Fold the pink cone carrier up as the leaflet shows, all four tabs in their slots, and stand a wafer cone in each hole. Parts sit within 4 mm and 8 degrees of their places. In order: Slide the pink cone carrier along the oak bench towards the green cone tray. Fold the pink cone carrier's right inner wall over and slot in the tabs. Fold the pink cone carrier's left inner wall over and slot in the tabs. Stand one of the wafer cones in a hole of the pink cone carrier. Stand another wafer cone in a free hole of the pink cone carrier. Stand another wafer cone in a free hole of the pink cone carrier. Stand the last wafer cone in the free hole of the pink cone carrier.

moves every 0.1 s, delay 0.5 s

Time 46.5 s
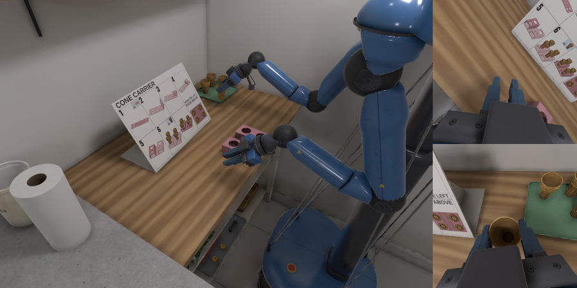C540 R507651541431570519526500597050e614644497 L510657423422560519495465593020e620642370

R507500450500496500500
R507500449499496500500
R508500449499496500500
R508499450500496500500
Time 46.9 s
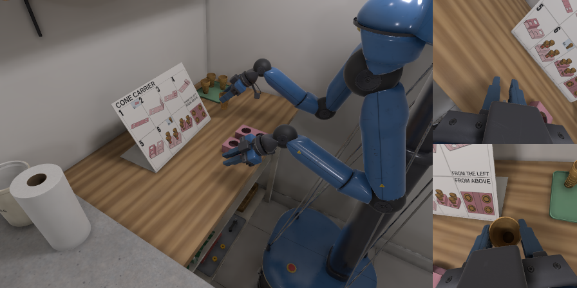C540 R511651518430570515520500598050e621647489 L510657423422560519495465593020e620642370

R508500450500496500500
R507500450500496500500
R506503455
R506505461499498500500
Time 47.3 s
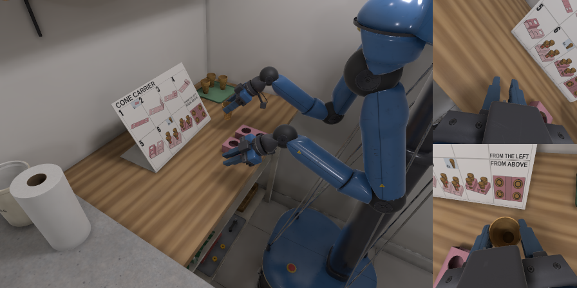C540 R514651496429570511515500599050e626649484 L510657423422560519495465593020e620642370

R505506473
R503505485
R501502493
hold
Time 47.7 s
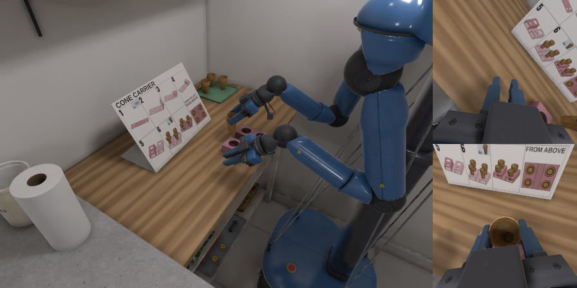C540 R517651474428569507510500600050e629649480 L510657423422560519495465593020e620642370

hold
hold
R500504500
R499509501
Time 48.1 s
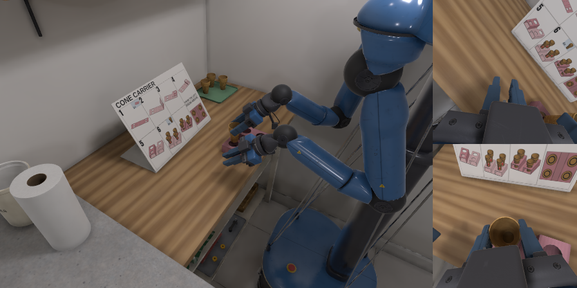C540 R519654463428569506509500600050e630649479 L510657423422560519495465593020e620642370

R499516501
R499520501
R499520501
R500517500
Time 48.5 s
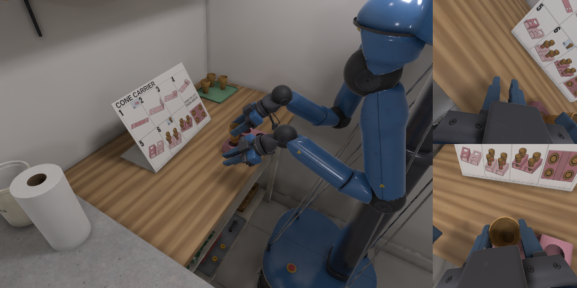C540 R519654463428569506508501600050e630649479 L510657423422560519495465593020e620642370

R500511500
R500506500500500500513
hold
hold
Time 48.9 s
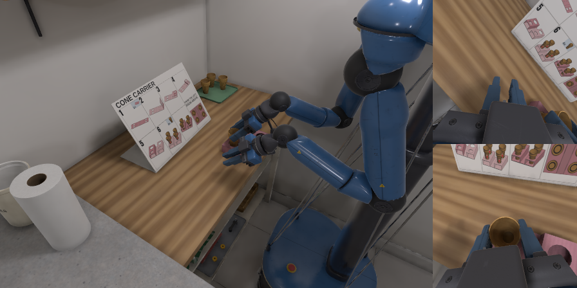C540 R518662463428569506508501600050e632649480 L510657423422560519495465593020e620642370

hold
hold
hold
hold
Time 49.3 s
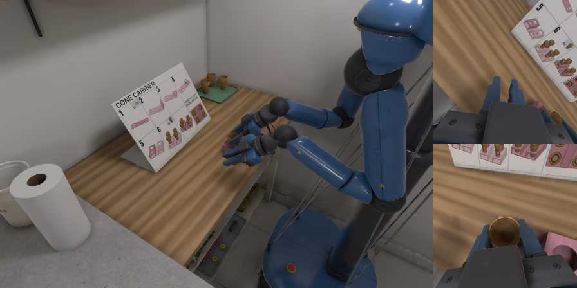C540 R518666463428569506508500600050e634650480 L510657423422560519495465593020e620642370

hold
hold
hold
hold
hold
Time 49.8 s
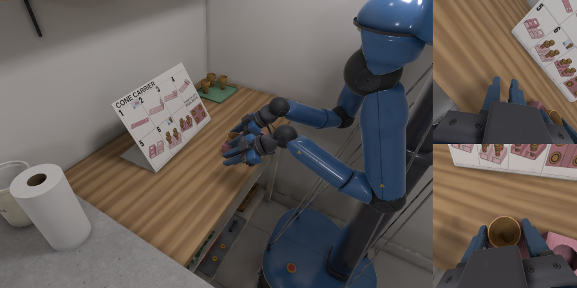C540 R518666463428570506508500600063e634650480 L510657423422560519495465593020e620642370

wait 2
R503495499
R506490499
R510482500
R513475503
R511476513500501500500
R507482525500502499500
R502491538500503499500
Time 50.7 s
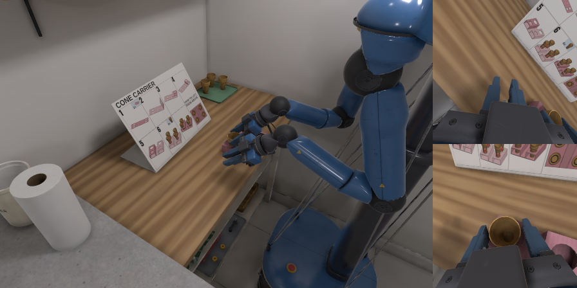C540 R519664463428569506508501600063e634650480 L510657423422560519495465593020e620642370

R498498547501504500500
R497501551501505500500
R497502552500505500500
R496502552500505500500
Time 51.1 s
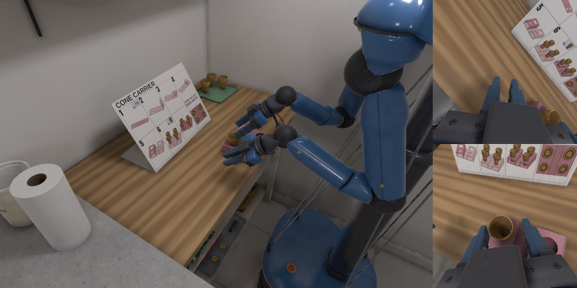C540 R524654469429570507510501600063e635650481 L510657423422560519495465593020e620642370

R496501551500505500500
R497501551500504500500
R497502552501504500500
R497501552501505501500
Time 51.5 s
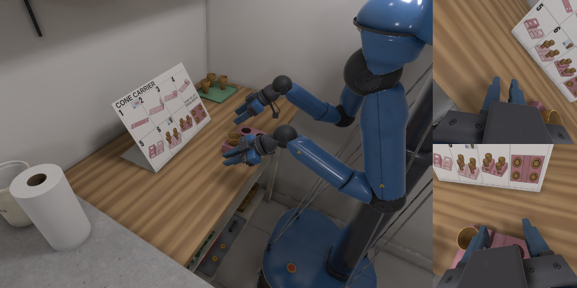C540 R523654491429570511516500599063e635650483 L510657423422560519495465593020e620642370

R497501551500505500500
R497501551500505500500
R497501551501505500500
R498501552501505500500
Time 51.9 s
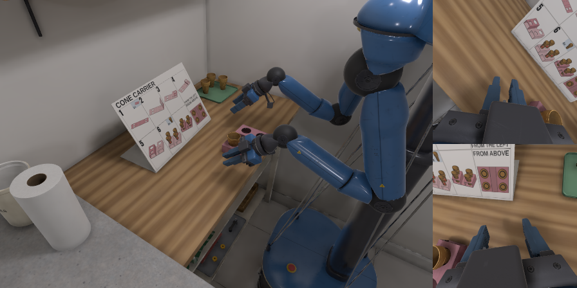C540 R521655517430570516523500597063e632649486 L510657423422560519495465593020e620642370

R497501552500505500500
R497501551500505500500
R497501551500504500500
R498502551501504500500
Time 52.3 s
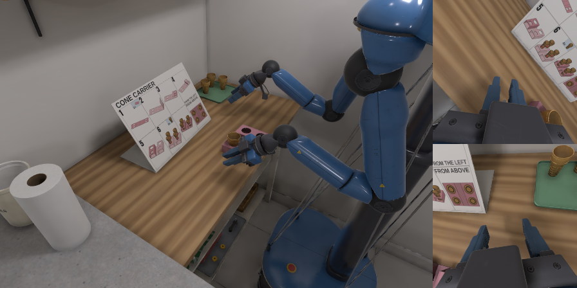C540 R520655536431570521529500596063e626648492 L510657423422560519495465593020e620642370

R498501551501505500500
R497501551500505500500
R497501551500505500500
R498501549500505500500
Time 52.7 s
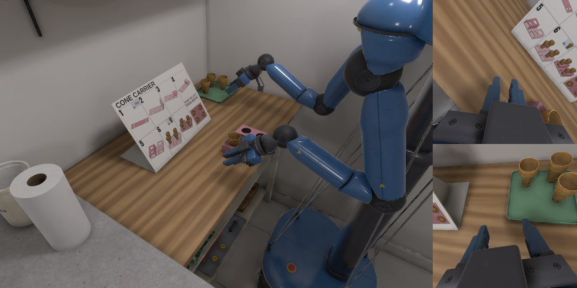C540 R519656559433570525535501594063e619645501 L510657423422560519495465593020e620642370

R498500544501504500500
R498500533501503500500
R499500520500502500500
R500500509
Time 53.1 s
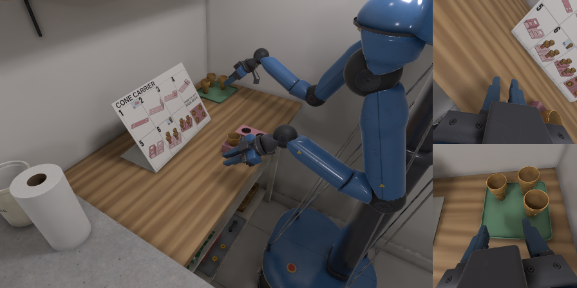C540 R518657582435570529542501591063e612639513 L510657423422560519495465593020e620642370

R500500501
hold
hold
hold
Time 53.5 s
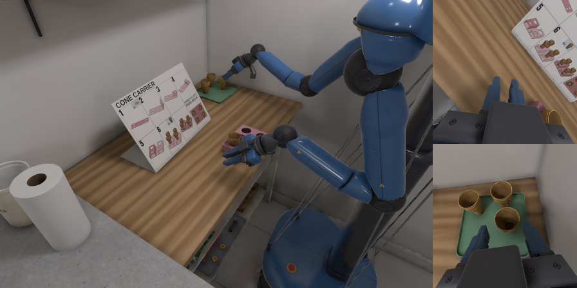C540 R517657598436570533546501589063e608634521 L510657423422560519495465593020e620642370

hold
R496504501
R492509502
R488514504
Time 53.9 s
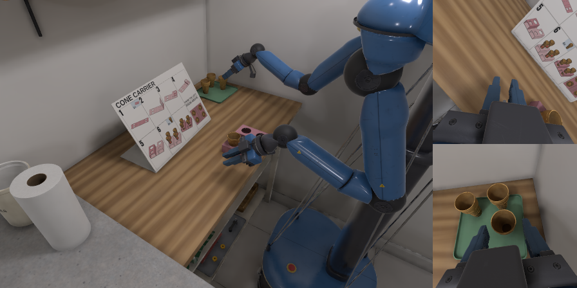C540 R517657598436570533546500589063e608633522 L510657423422560519495465593020e620642370

R486516506500500500497
R489513505
R493507503
R497503501
R500500500500500500497
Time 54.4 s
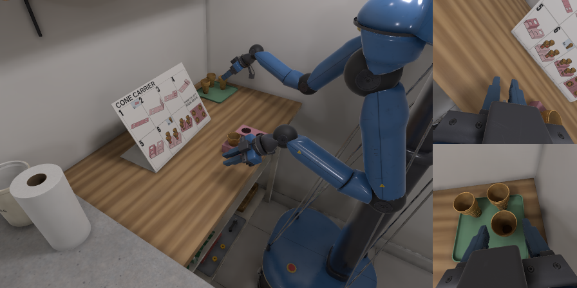C540 R514661599436570533546500589063e606632523 L510657423422560519495465593020e620642370

hold
R500499500500500500497
hold
R500500500500500500497
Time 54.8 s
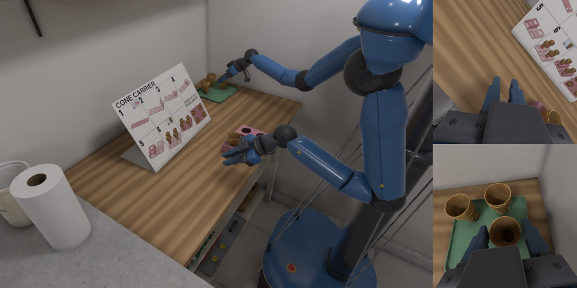C540 R510665601436570533546500589060e603630524 L510657423422560519495465593020e620642370

hold
R501500500500500500497
hold
R500499500
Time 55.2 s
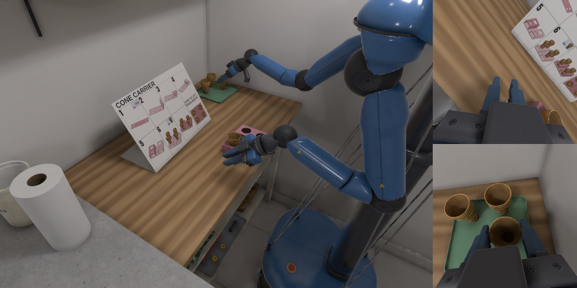C540 R510665601436570533546500589055e603630525 L510657423422560519495465593020e620642370

R500495500
R500489499
R501480496
R501472490
R503473477500499500500
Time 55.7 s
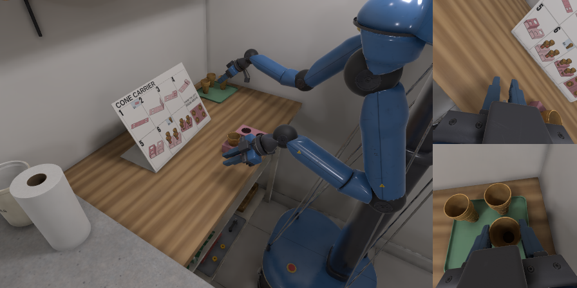C540 R510665601436570532546500589051e603630524 L510657423422560519495465593020e620642370

R505479464500498500500
R507487456500496500500
R508492451500495500500
R508495449500495500500
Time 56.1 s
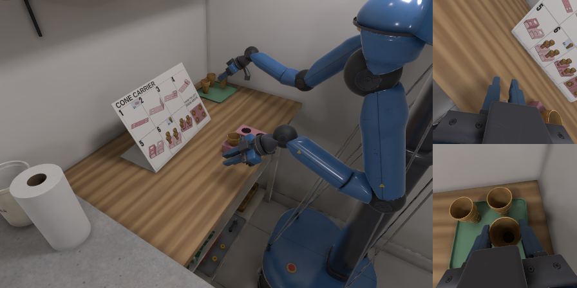C540 R511659599436570533546500589051e604630524 L510657423422560519495465593020e620642370

R507496449500494500500
R507497449500494500500
R507497449500494500500
R508497449499494500500
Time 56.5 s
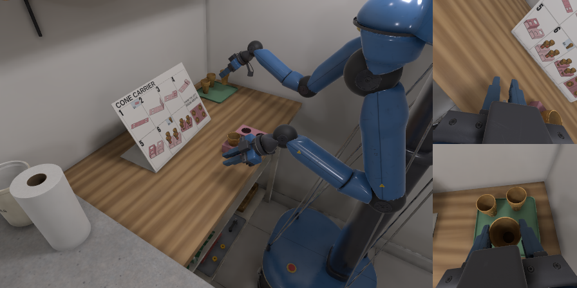C540 R513650583435570530542500591051e608637514 L510657423422560519495465593020e620642370

R508496448499494500500
R508496448500494500500
R508497449500494500500
R507497449500494500500
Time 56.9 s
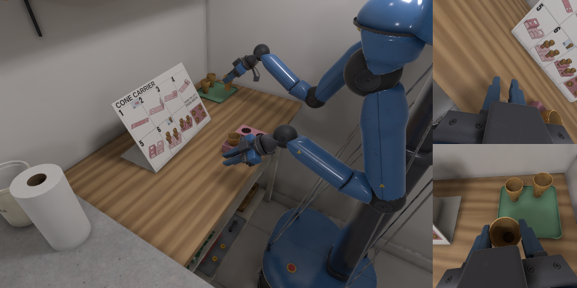C540 R516648561433569525535500594051e615643503 L510657423422560519495465593020e620642370

R507496448499494500500
R508496449499494500500
R508496449500495499500
R508496449500495500500
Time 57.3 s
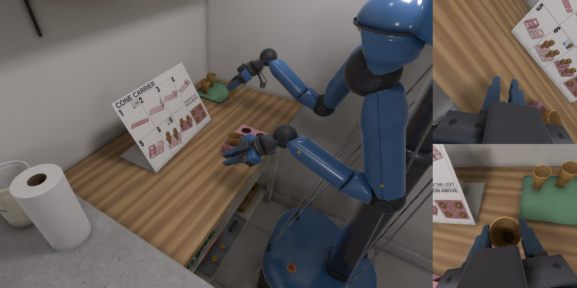C540 R520646536430569519526500597051e622647494 L510657423422560519495465593020e620642370

R508496449500494500500
R508496449499494500500
R507495449499494500500
R508496450500494500500
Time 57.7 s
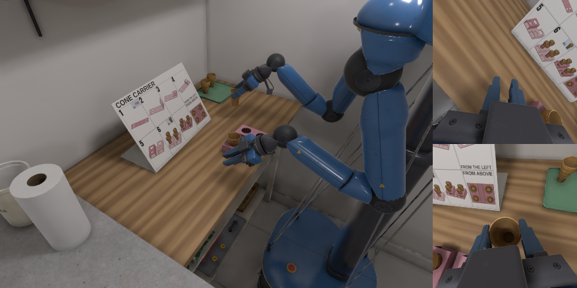C540 R523645516429570513519500598051e629649487 L510657423422560519495465593020e620642370

R508497449500494500500
R508498449500494500500
R508500450499494500500
R508505453499495500500
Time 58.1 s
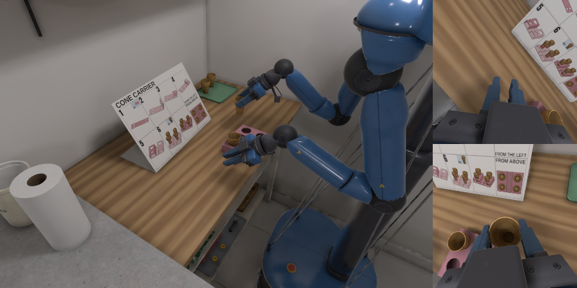C540 R527642490428570507510500600051e633650484 L510657423422560519495465593020e620642370

R507511457500496499500
R505519469
R503524482
R501522492
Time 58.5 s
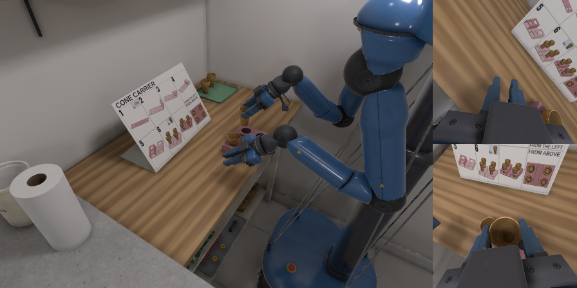C540 R530642470428569502502500600051e635650481 L510657423422560519495465593020e620642370

R500515498
R500507500
hold
hold
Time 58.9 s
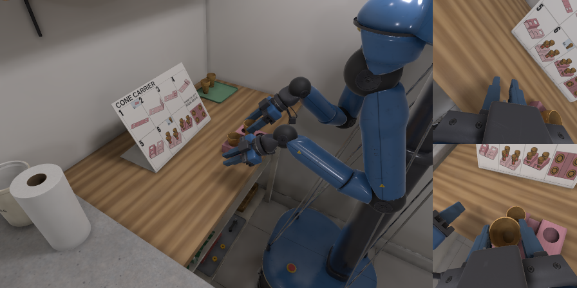C540 R533648454429570499498500600051e638650481 L510657423422560519495465593020e620642370

R500504500
R501509500
R501515500
R501521500
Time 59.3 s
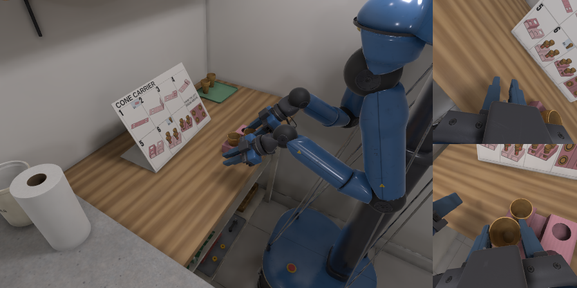C540 R533653453429570498498500600051e640650481 L510657423422560519495465593020e620642370

R500520500
R500516500
R500511500
R500507500500500501512
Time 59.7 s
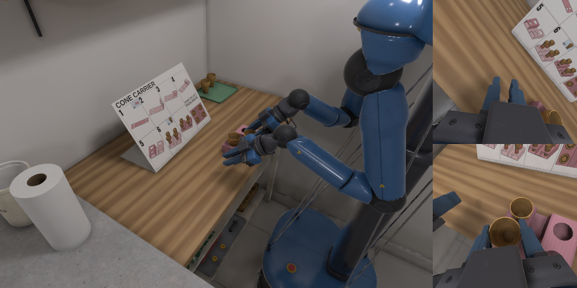C540 R533656453429570498498500600051e642650482 L510657423422560519495465593020e620642370

hold
hold
hold
hold
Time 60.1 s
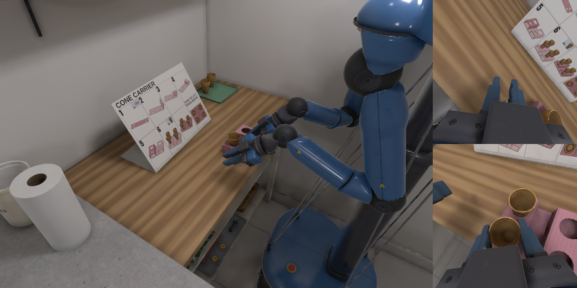C540 R533664453429570498498500600051e644650483 L510657423422560519495465593020e620642370

hold
hold
hold
R503495500
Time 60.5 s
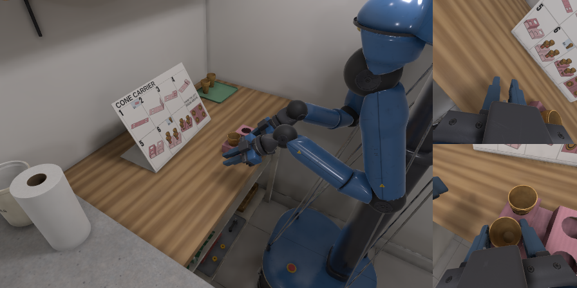C540 R533666453428569498498500600063e645650484 L510657423422560519495465593020e620642370

R506490500
R510481501
R512474505
R507476515500501499500
R499483527500503499500
R489491539500504500500
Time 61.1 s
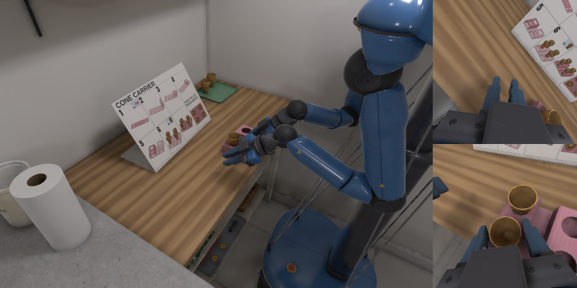C540 R534664453428569498498500600063e645650484 L510657423422560519495465593020e620642370

R483499547500504500500
R482502550500504500500
R482501551500505500500
R482501550500505500500
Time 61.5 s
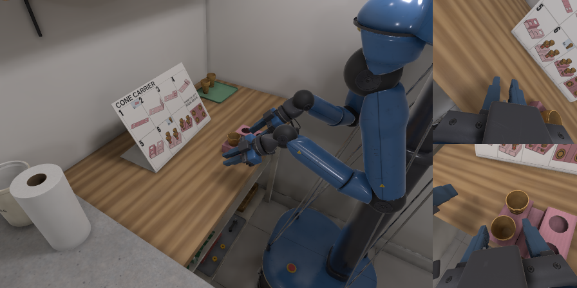C540 R537654458428570499499500600063e645650484 L510657423422560519495465593020e620642370

R482501550501505501500
R482502550501505501500
R482502551500505500500
R482501551500505500500
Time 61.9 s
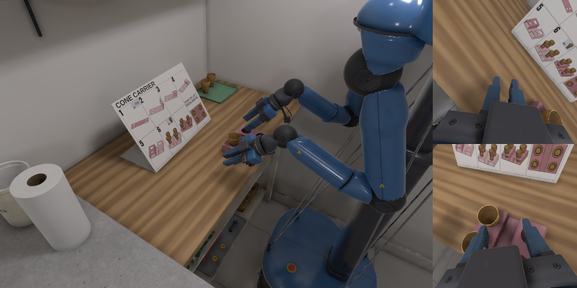C540 R531654478429570503505501600063e642650483 L510657423422560519495465593020e620642370

R482501550501505500500
R483502550501505500500
R483502550500505500500
R482501550500505500500
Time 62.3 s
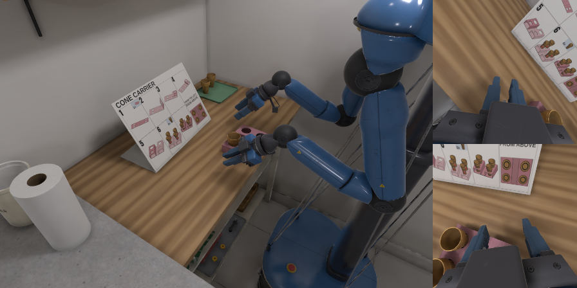C540 R523655500429570508512501599063e634650485 L510657423422560519495465593020e620642370

R482501550500505500500
R483501550500505500500
R483501550501505500500
R482501549501505500500
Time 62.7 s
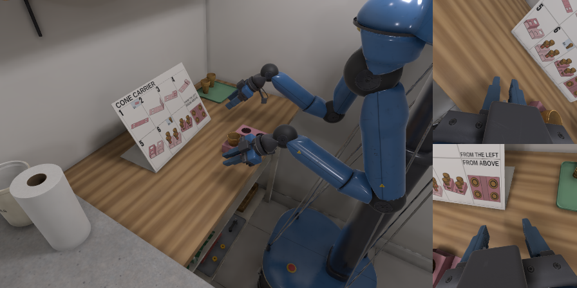C540 R514655526430570514520501598063e623647491 L510657423422560519495465593020e620642370

R482501549500505500500
R482501549500505500500
R483502549501505500500
R483501548501505500500
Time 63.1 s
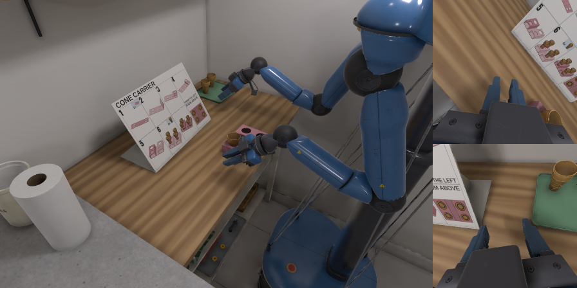C540 R507656546431570518526501597063e612643501 L510657423422560519495465593020e620642370

R484501544500504500500
R488500532500503500500
R493500520500502500500
R497500508
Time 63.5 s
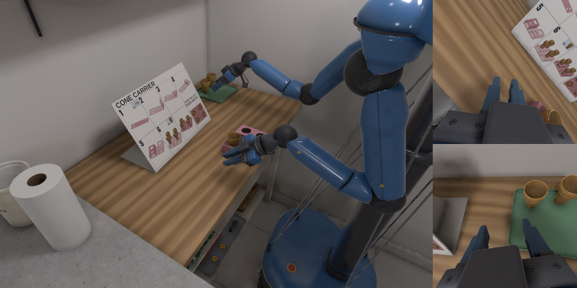C540 R499657568432570523532500595063e602635512 L510657423422560519495465593020e620642370

R499499501
hold
hold
hold
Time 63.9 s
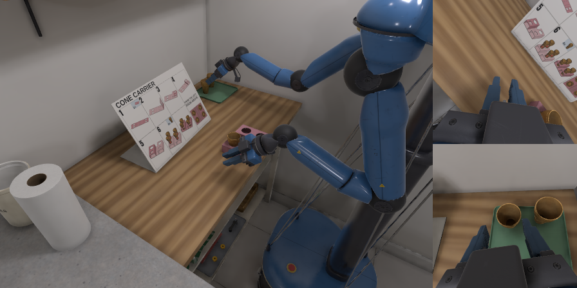C540 R493657585433570526537500593063e595626521 L510657423422560519495465593020e620642370

hold
hold
R500501499
hold
